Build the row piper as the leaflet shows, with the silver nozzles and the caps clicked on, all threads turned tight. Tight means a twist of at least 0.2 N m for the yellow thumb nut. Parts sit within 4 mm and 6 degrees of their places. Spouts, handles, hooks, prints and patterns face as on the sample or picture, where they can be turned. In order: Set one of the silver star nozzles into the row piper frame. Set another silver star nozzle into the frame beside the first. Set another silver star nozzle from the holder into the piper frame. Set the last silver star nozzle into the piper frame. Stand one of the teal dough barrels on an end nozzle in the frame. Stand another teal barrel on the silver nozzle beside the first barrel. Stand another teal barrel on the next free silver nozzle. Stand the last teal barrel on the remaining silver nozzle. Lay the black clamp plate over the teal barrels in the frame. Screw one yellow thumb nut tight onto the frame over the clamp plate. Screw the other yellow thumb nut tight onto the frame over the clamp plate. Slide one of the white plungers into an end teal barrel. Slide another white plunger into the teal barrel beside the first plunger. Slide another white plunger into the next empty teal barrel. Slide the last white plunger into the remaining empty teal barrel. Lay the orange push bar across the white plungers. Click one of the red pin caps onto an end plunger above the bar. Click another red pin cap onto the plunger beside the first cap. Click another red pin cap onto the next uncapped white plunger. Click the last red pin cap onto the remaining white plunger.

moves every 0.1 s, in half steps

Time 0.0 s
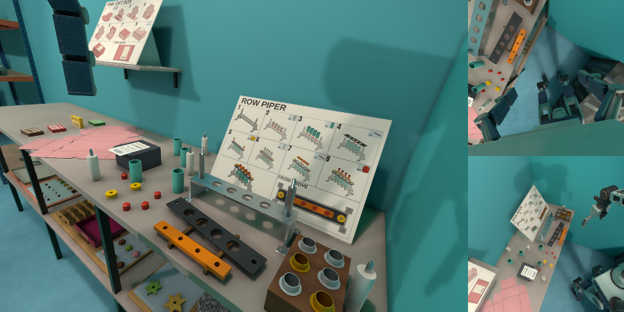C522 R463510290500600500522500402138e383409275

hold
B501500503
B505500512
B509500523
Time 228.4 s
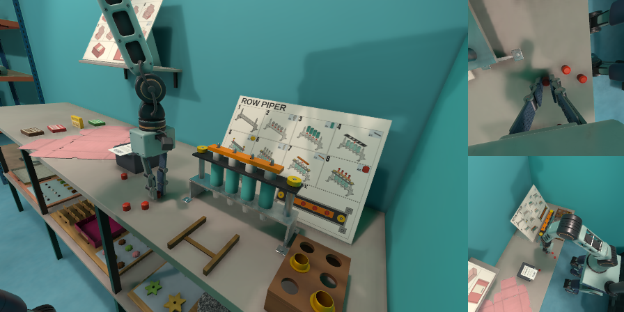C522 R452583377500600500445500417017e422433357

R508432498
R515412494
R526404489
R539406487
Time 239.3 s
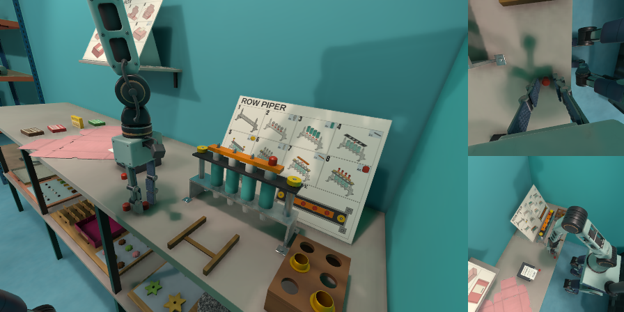C522 R448585364500600500459500409034e427430351

R500500500500500500466
hold
hold
hold
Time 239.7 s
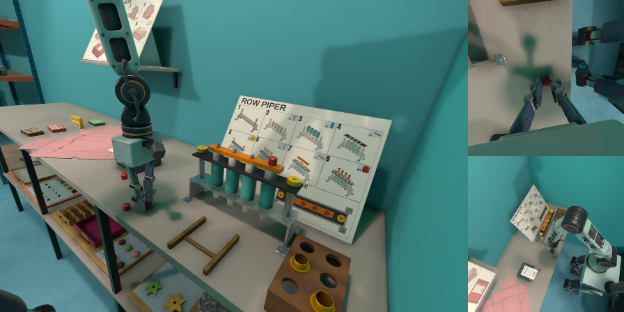C522 R448585364500600500459500409018e427430351

hold
hold
R500498500
R503482499
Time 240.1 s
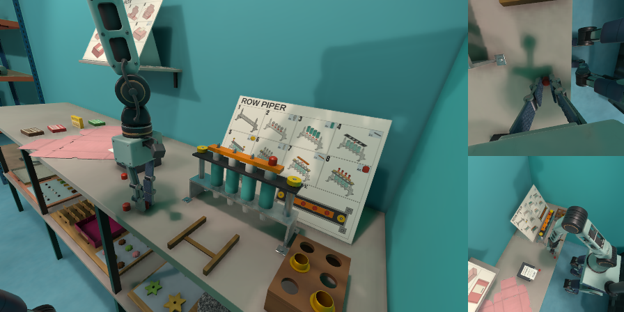C522 R448584364500600500459500409017e427430351

R507462499500502500500
R523440499500504500500
R542426498500504500500
R559422496500506500500
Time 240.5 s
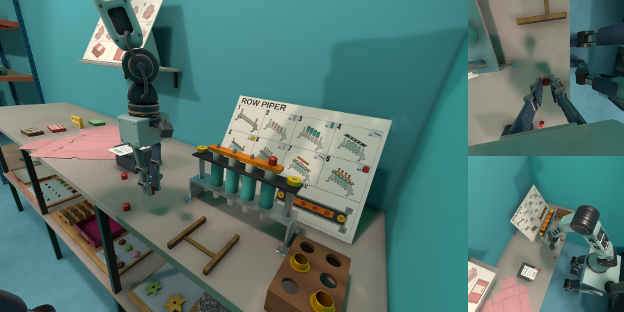C522 R455570364500600500457500410017e421423344

R571424495500506500500
R580430495498506499500
R584434495498506499500
R584436495500506500500
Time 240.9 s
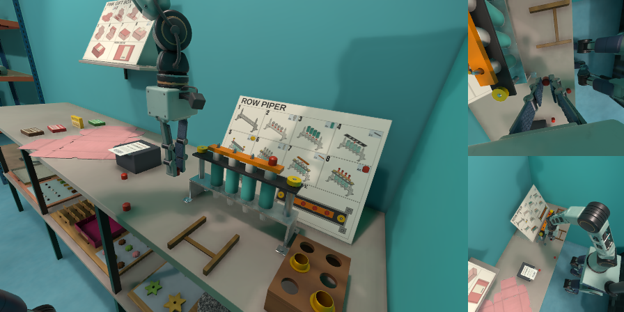C522 R472555363500600500453500412017e419419337

R587436495500506500500
R587436495500506500500
R587438495498506499500
R586440496498506499500
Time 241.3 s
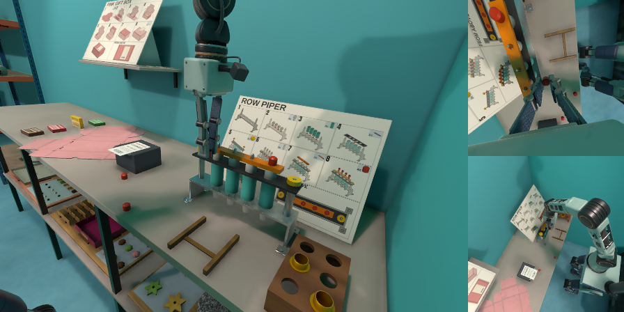C522 R491541362500600500449500414017e424419335

R586444496500506500500
R589454496501504498500
R587466495501504498500
R570490497500504500500
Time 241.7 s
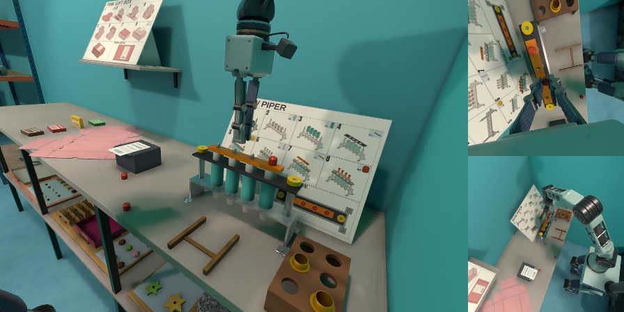C522 R510532361499600500446500416017e432423337

R548514499501504498500
R527522501
R509518500
R503512499
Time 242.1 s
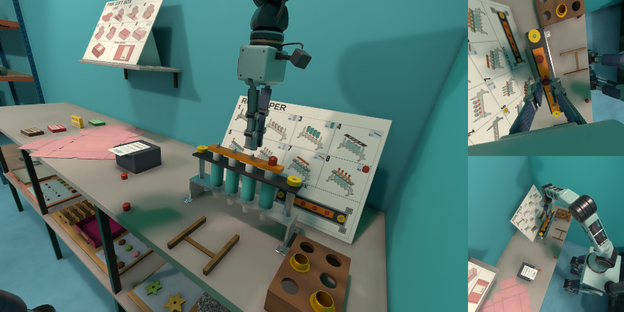C522 R515536361500600500445500417017e438427339

R500508500
hold
hold
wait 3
R501502498
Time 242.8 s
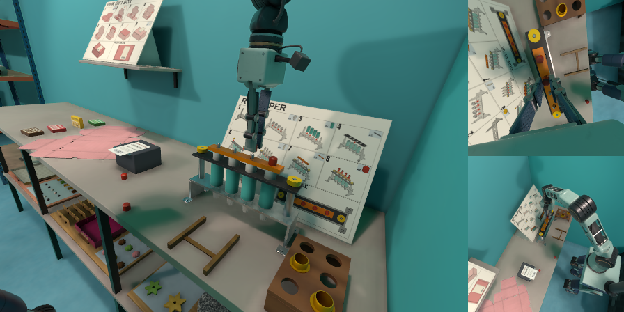C522 R515537361500600500445500417017e438428340

R501508498
R500512500
R500512500
R500510500
